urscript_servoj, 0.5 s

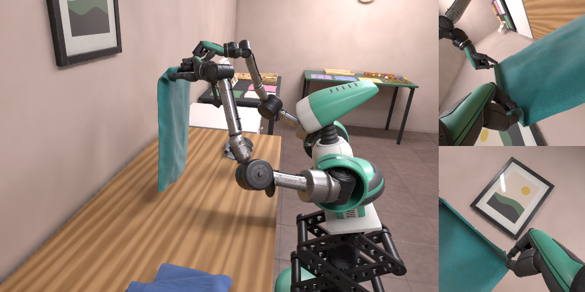R joints 124 22 -41 72 43 -73 24, 681 -119 1337, 71 16 -69, 67 14 73, 0, tips 14 38 125, 17 51 126, 7 45 63, -10 43 56, -22 41 51. L joints 115 26 -33 76 68 -67 -80, 683 124 1324, 99 0 -13, 0 100 1, 0, tips 14 -36 125, 24 -50 126, 3 -52 127, -10 -43 56, -22 -42 51. Torso joints 121. Base. Camera 298 1209 1540, 18 -90 -39, -98 -21 3
servoj([2.1556, 0.3907, -0.7112, 1.2648, 0.7544, -1.2756, 0.4255]) # right
rq_move(255) # right
set_thumb([0.014, 0.038, 0.125]) # right
set_index([0.017, 0.051, 0.126]) # right
set_middle([0.007, 0.045, 0.063]) # right
set_ring([-0.010, 0.043, 0.056]) # right
set_little([-0.022, 0.041, 0.051]) # right
servoj([2.0131, 0.4488, -0.5767, 1.3260, 1.1810, -1.1698, -1.3989]) # left
rq_move(254) # left
set_thumb([0.014, -0.036, 0.125]) # left
set_index([0.024, -0.050, 0.126]) # left
set_middle([0.003, -0.052, 0.127]) # left
set_ring([-0.010, -0.043, 0.056]) # left
set_little([-0.022, -0.042, 0.051]) # left
set_torso([0.121])
set_base([0.000, 0.000, 0.0000])

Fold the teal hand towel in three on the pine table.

servoj([2.1390, 0.4021, -0.7071, 1.2787, 0.7568, -1.2756, 0.4248]) # right
set_thumb([0.017, 0.057, 0.118]) # right
set_index([0.020, 0.031, 0.117]) # right
set_little([-0.021, 0.041, 0.052]) # right
servoj([2.0229, 0.4382, -0.5709, 1.2925, 1.1772, -1.1410, -1.4348]) # left
rq_move(255) # left
set_thumb([0.017, -0.058, 0.117]) # left
set_index([0.021, -0.039, 0.121]) # left
set_middle([0.005, -0.039, 0.120]) # left
set_little([-0.021, -0.042, 0.051]) # left
set_base([0.000, 0.000, 0.0003])
